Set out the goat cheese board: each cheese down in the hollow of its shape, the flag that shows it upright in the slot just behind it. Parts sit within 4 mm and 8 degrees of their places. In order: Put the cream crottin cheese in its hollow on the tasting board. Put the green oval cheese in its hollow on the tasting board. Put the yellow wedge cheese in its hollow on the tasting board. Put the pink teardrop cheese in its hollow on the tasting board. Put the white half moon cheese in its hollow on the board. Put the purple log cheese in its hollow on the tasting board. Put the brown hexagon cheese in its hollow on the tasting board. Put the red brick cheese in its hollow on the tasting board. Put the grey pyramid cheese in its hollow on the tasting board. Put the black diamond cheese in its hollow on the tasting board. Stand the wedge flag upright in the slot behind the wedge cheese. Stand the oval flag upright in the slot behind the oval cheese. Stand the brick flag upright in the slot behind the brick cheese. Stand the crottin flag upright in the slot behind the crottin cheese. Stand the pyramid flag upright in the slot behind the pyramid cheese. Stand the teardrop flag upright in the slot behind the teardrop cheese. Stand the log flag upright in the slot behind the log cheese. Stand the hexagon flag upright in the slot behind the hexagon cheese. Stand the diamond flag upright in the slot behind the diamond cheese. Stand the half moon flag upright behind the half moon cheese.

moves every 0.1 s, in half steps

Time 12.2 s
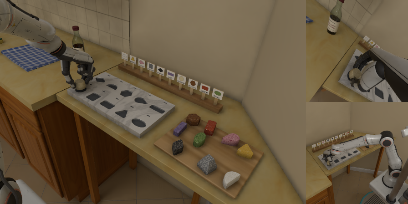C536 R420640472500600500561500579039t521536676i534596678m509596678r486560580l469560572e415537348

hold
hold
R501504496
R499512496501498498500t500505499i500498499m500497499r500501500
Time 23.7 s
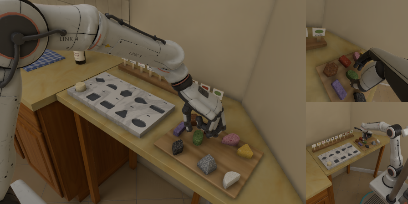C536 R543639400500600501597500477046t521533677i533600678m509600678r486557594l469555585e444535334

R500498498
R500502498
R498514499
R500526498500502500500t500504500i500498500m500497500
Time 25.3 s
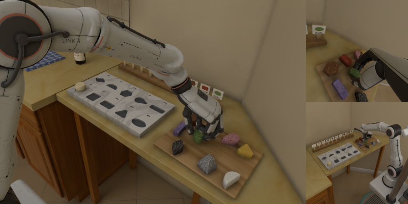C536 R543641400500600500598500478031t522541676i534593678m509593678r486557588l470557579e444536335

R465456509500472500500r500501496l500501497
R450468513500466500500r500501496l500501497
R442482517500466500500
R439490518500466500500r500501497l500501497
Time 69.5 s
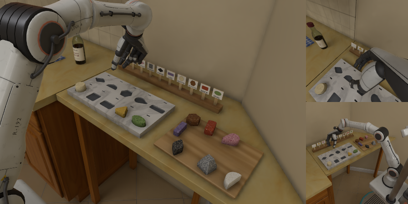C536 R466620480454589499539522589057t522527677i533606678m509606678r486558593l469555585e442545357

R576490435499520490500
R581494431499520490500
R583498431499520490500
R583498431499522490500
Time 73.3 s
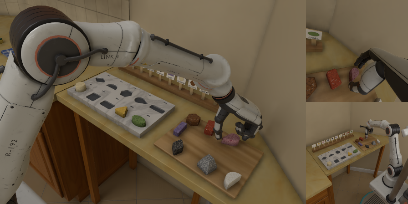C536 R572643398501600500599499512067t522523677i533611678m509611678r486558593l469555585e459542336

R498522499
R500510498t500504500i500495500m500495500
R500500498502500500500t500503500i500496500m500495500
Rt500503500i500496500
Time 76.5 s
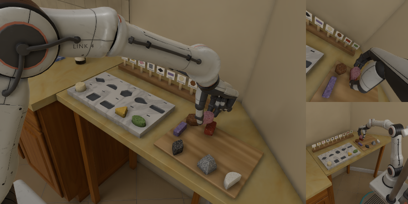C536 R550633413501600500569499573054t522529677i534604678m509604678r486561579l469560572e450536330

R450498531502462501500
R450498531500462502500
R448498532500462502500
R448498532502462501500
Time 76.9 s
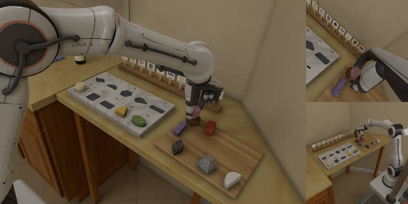C536 R539633420501600500545499589054t522529677i534604678m509604678r486561579l469560572e449536331

R448498532502462501500
R450498531500462502500
R450500531501462504500
R450500531501462504500
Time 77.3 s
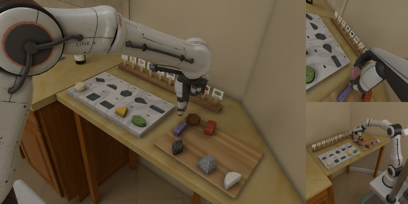C536 R529633428501600501518499598054t522529677i534604678m509604678r486561579l469560572e450537333

R450498531500464502500
R448498532500464502500
R450500531500462502500
R450500531500462502500
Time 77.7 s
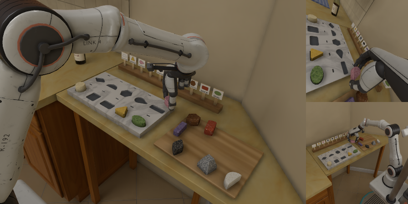C536 R518633435501600501489499599054t522529677i534604678m509604678r486561579l469560572e452539337

R452500531500464502500
R450500531500464502500
R450498529500462502500
R450498529500462502500
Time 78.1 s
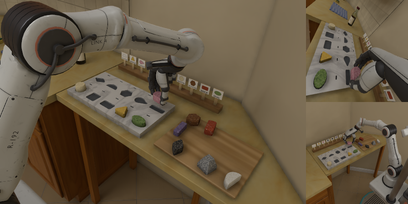C536 R507633442501600501461499592054t522529677i534604678m509604678r486561579l469560572e453542342

R452500531500464502500
R452502531499464502500
R452504531499464502500
R454510530500464502500
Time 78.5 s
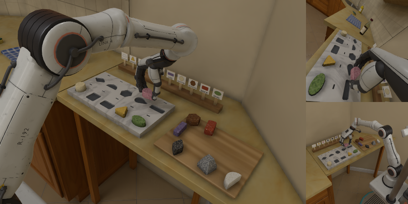C536 R497634450501600501437500578054t522529677i534604678m509604678r486561579l469560572e455547350

R458516527500464502500
R468524519500470502500
R480530509500476502500
R490520502500486502500
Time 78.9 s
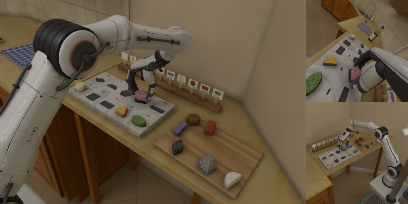C536 R491640454500600501422500562054t522529677i534604678m509604678r486561579l469560572e457553357

hold
hold
hold
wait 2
R501498496
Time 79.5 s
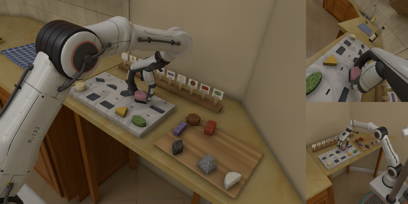C536 R490640454500600501421499562054t522529677i534604678m509604678r486561579l469560572e458553358

hold
R501498498
hold
hold
hold
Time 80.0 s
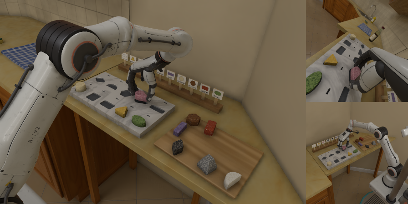C536 R491640454500600501421499562054t522529677i534604678m509604678r486561579l469560572e458553358

R499504496501498498500
R499512494503498495500t501508499i500497500m500496499
R497514497t500503500i500499500m500499500
R500512498t500499500i500501500m500501500
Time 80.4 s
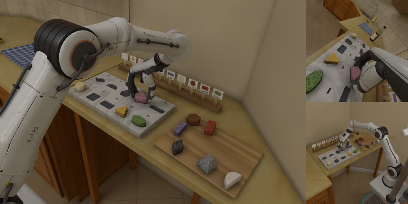C536 R490643454502600502421500561056t522528677i534605678m509605678r486561579l469560572e457553358

R500510498t500499500i500501500m500501500
Rt500498500i500502500m500502500
Rt500498500i500503500m500503500
Rt500494500i500506500m500506500r500499502l500499502
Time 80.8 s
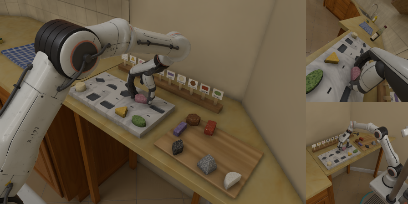C536 R491644453502600502421500561061t522526677i534607678m509608678r486561579l469560572e458553358

hold
Rr500497509l501497507
R500496498t500499500r500498506l502496506
R500482498l501498508
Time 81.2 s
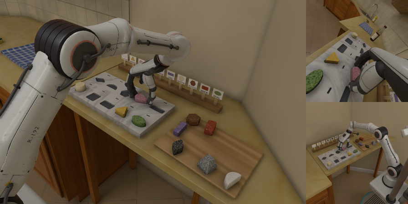C536 R491644453502600502421500561069t522521677i534611678m509612678r486558587l469556579e458553358

R502462493r500500503l501499505
R517442477500504500500l500501504
R530436457500506502500t500503500i500497500m500497500r500499506l501500503
R546448437500506502500t500509500i500491500m500491500
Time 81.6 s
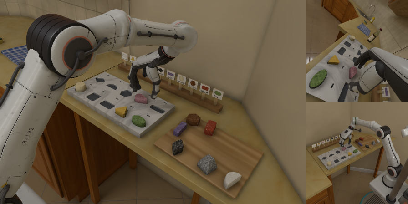C536 R495632447502600503423499563067t522522677i534610678m509611678r486557592l469556584e457549353

R554470422498506500500t500512500i500488500m500488500
R561484416498508500500t500512500i500488500m500488500
R562492414498508500500t500509500i500495500m500494500
R564498411498508500500t500503500i500496500m500495500
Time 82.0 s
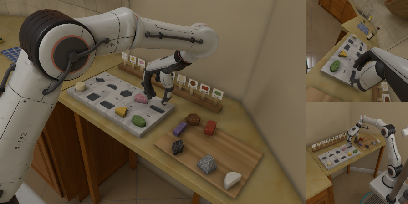C536 R509629429502600503426499568041t522536677i534598678m509598678r486557593l470556585e458545344

R562500412498508500500t500499500m500499500
R562500414496506501500t500503499i499496499m500496499r500501499l500500499
R562500414496506501500t500502500i500499500m500499500r500500501l501500500
R562500414498508500500t500504499i500498499m500498499r500501500l500500499
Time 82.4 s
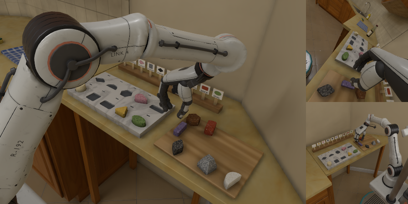C536 R522629410501600502430499572036t522538677i534595678m509595678r486557593l470556584e462544337

R560500412498508500500t499500500i500501500m500501500r500500501l500500501
R562500412498506500500
R562500414498506499500
R560502414496508499500t500499500l501500500
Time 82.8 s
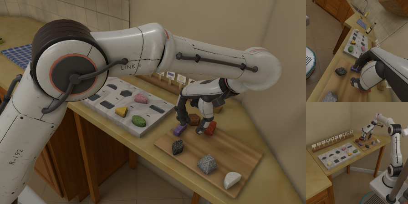C536 R536628391501600502434499575037t521538676i533596678m509596678r486557594l469556585e467545330

R559502417496508501500
R561500416498506500500
R562500414498506500500
R562502412498508499500
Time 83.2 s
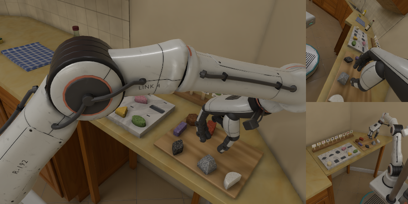C536 R550629373500600502439499579037t521537676i533596678m509596678r486557594l470556585e475549324

R559508417498508499500
R553522424498506500500
R545536435498506500500
R525542462
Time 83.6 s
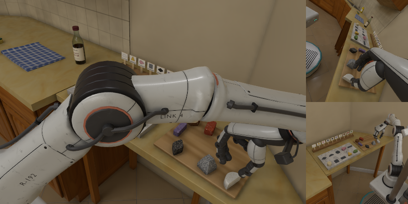C536 R561635357500600501443499582037t521537676i533596678m509596678r486557594l470556585e483556318

R505538488498502499500
R498522500
R496504501
hold
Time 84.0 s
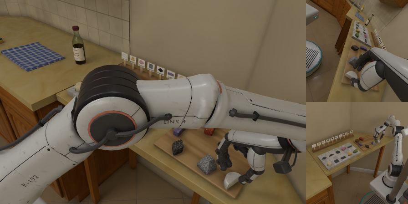C536 R562639356500600500443500582037t521537676i533596678m509596678r486557594l470556585e484557318

hold
hold
R498498500
R498506500
R496522501
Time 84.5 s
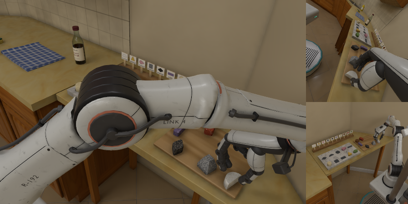C536 R562640357500600500443500582037t521537676i533596678m509596678r486557594l470556585e484557318

R496530499t500504500i500497500m500496500
R498526499
R498514499t500504500i500497500m500496500
R498504499t500504500i500497500m500496500
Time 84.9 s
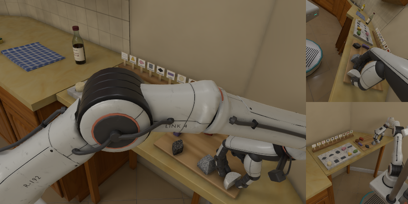C536 R562645356500600500443500582030t521541676i533593678m509592678r486557594l470556585e485558318

Ri500497500m500496500
Rt500503500i500497500m500496500
Rt500503500i500496500m500495500
Rt500499500m500501500
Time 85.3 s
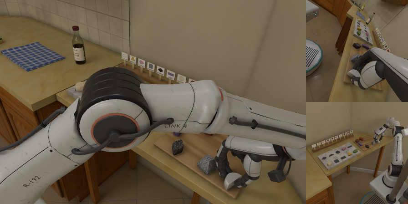C536 R562645356500600500443500582024t521543677i533589678m509588678r486557594l470556585e485558318

Ri500496500m500501500
Rt500503499i500501500m500498499
Rt501508499i500500499m499495499r500500497l500500498
Rr500500496l501500496
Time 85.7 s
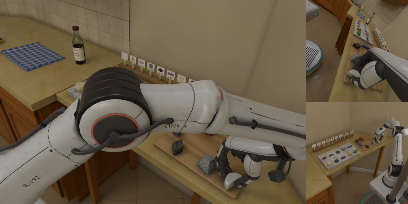C536 R562645356500600500443500582023t522544677i534589677m509587678r486557593l470556584e485558318

R496498501t500505499m500497499r500500496
Rt500505499i500497500r500500496l501501496
R496498501t500506498m500496499r500500496l501501496
R496498501r500500496
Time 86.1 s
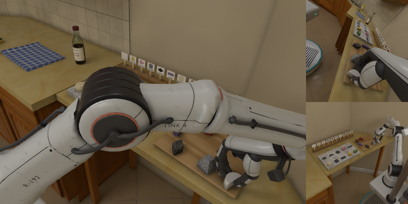C536 R562645357500600500443500582022t522544677i534588678m509587678r486557587l470557579e485558318

Rt500507498i499497499r500501496l500501497
Rr500501496l500501497
Rt500508498m500496498r500501496l500501497
Rr499501496l500501497
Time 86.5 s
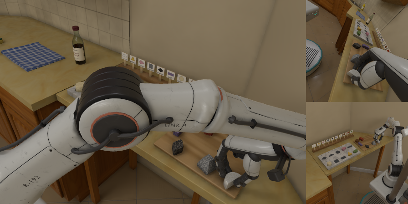C536 R562645357500600500443500582022t522544676i533588678m509587678r486558583l470558575e485558318

hold
Rr499502498l500501498
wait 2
R498484499r500502499
R496468501
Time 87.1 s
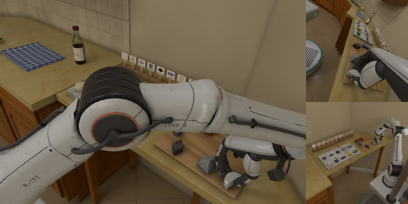C536 R561644357500600500443500582022t522544676i533588678m509587678r486560580l469559573e485558318

R487444512500508498500
R479434522500514500500
R482452517
R493484506500502500500t499509498i500496499m500495498
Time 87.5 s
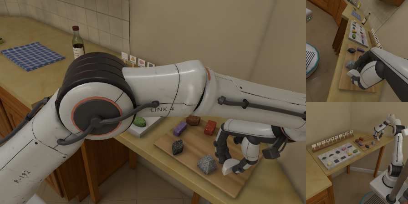C536 R559633360501600500448500586022t522544676i533588678m509587678r486561580l469559572e480552319

hold
R498500499
Ri499497499
R496496501
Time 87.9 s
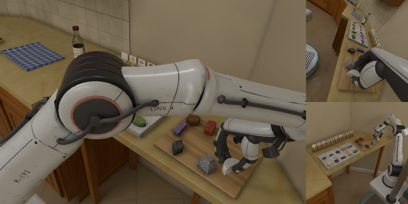C536 R559633360501600500448500586022t521544676i534587677m509587678r486561580l469559572e480552319

R490488509500504500500
R477480522500510500500
R456480546500514500500
R439486567500518500500
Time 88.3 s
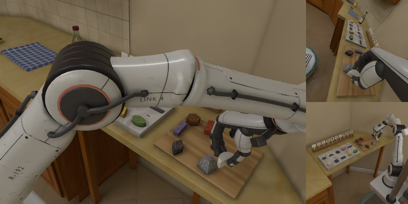C536 R554631366500600500454500589022t521544676i533588677m509587678r486561580l469559572e474548320

R429492578500522500500
R426494581501524498500
R424496583501524498500
R426496581502522500500
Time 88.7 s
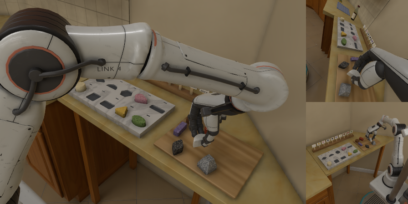C536 R538630384500600499471501596022t521544676i533588677m509587678r486561580l469559572e459539323

R428496581502522500500t501510497m500494498
R426498583502524500500
R424498583504524499500
R426496581504522499500
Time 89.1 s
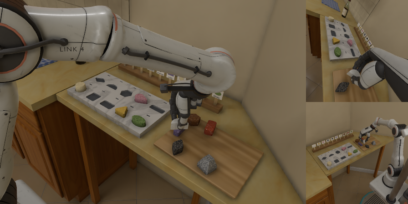C536 R523630402500600499488501599022t521545676i533588677m509587678r486561580l469559572e446533324

R426496581502522500500
R426498583502522500500
R428498583503522497500
R428496583503524497500
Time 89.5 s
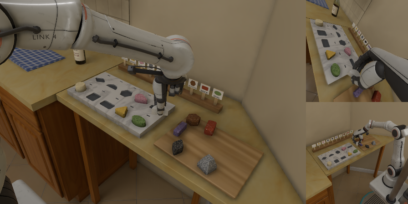C536 R507630420500600499505501600022t521545676i533588677m509587678r486561580l469559572e437531325

R426496583502524500500
R426498583502522500500
R427498585502522500500
R428498583504522499500
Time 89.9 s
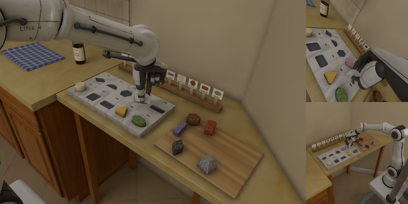C536 R491630439500600499523501597022t521545676i533588677m509587678r486561580l469559572e432531327

R428498583504522499500
R430498580501522498500
R430496580501522498500
R428498581502522500500
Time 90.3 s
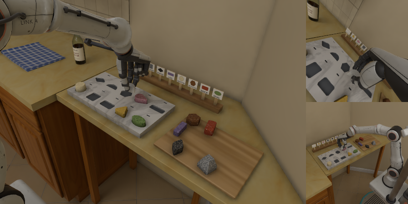C536 R476630457500600499539500592022t521545676i533588677m509587678r486561580l469559572e430532335

R428500583502524500500
R430506582502524500500
R435520575504522499500
R440534565504520499500
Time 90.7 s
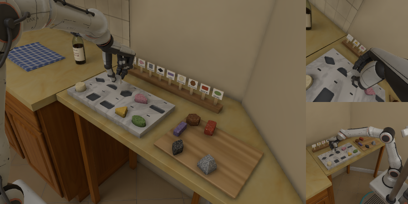C536 R460632475500600500555500584022t521545676i533588677m509587678r486561580l469559572e427537348

R461540541502516500500
R484538517502510501500
R498522500502506501500
R501504498
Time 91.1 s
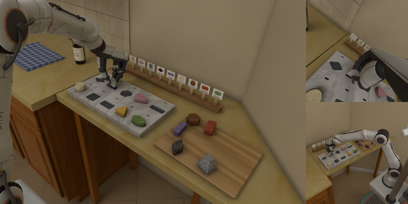C536 R455640482500600500562500578022t522545676i533588677m509587678r486561580l469559572e426541356

hold
hold
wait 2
R503496495
R505496495
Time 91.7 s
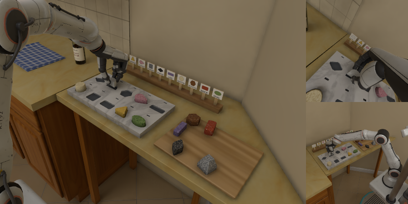C536 R455640482500600501562500578022t522545676i533588677m509587678r486561580l469559572e426541356

R503498495t500509498m499493497
R501498496
hold
hold
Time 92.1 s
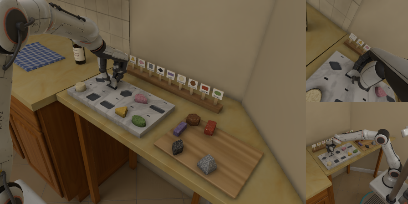C536 R456640481500600501562500578022t521544676i533588677m509587678r486561580l469559572e426541355

R499500496501494498500
R499504496503488497500
R500506498503492497500
R501508498t500507498m500495498
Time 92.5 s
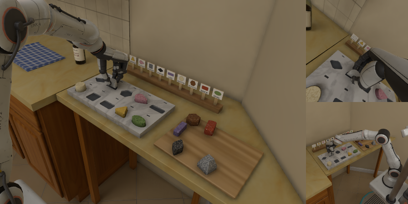C536 R456641481502600502558497581022t521544676i533588677m509587678r486561580l469559572e426541355

R501512496t500502500i500499500m500498500
R501512496t500499500i500501500m500501500
R501506498t500499500i500502500
R500502498t500499500i500502500m500502500
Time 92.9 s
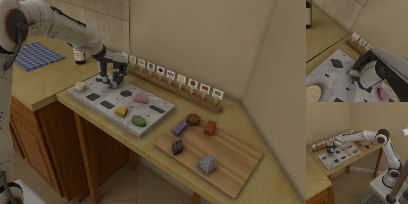C536 R456644481502600502558497581025t521543677i533589677m509588678r486561580l469559572e426541355

Rt500498500i500503500m500503500
Rt500495500i500505500m500507500r500499502l500499502
Ri500504500r500498506l501497504
Rt500497500m500504500r500498505l501497507
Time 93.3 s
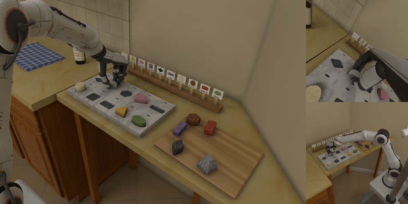C536 R455644481502600502558497581034t521539677i533594677m509594678r486560582l469558574e426541355

R501494498r500498509l501499504
R501480498i500501501l500500503
R504462493500506500500r500499507l500500502
R523454478500518500500r500500503l500500502
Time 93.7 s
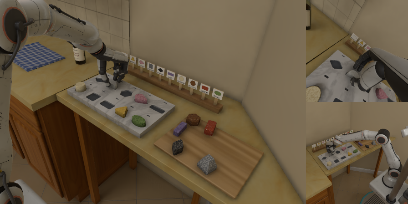C536 R456640481502600502560497580036t521538677i534595678m509595678r486557591l469556579e426540354

R541460458500528500500t500501500i500499500r500500503l501499505
R554476447500534500500m500499500l501500502
R559488441498536500500l501500503
R561496441498536500500
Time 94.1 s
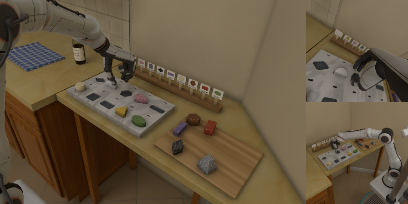C536 R467634471501600502577497564035t521539677i534594678m509595678r486557594l470556583e426537348

R561498441498536500500
R561498439498536499500
R561500439498536499500
R559500439498536499500
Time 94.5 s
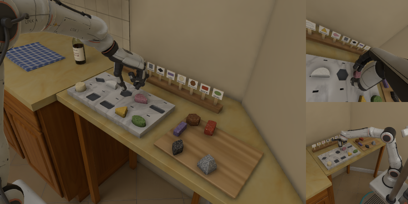C536 R480634458501600502591498540034t521539677i534594678m509594678r486557594l470556584e428536345

R561500439498536500500
R559498441498534500500
R561500441498534499500
R561500439498536499500
